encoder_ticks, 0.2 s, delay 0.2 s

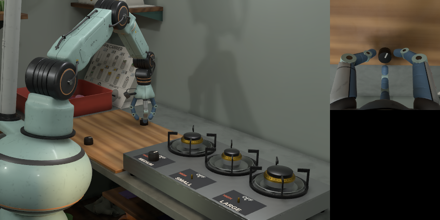R joints -28 52 75 -5 47 -30, 518 285 42, -1 0 -100, 48 88 -1, 47, tips 0 -32 146, 27 16 146, -27 16 147. Torso joints 276. Base. Camera -638 -1339 673, 59 75 -29, 79 -61 1
1733,2635,2902,1990,2581,1704,47,0,-32,146,27,16,146,-27,16,147,276,0,0,2048

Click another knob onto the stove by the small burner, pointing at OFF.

1734,2646,2901,1989,2571,1705,8,0,-13,140,6,3,138,-5,3,138,276,0,0,2048
